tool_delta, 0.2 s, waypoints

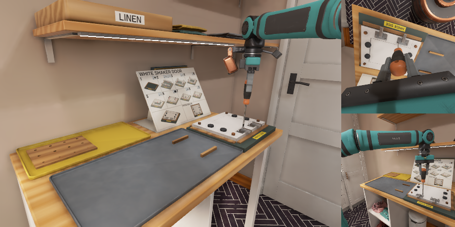R 317 135 787, 0 100 0, -30 0 -95, 31. Base. Camera 352, 0 30 95, 100 -1 0

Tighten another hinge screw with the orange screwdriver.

R500500503499500578494 B500500500
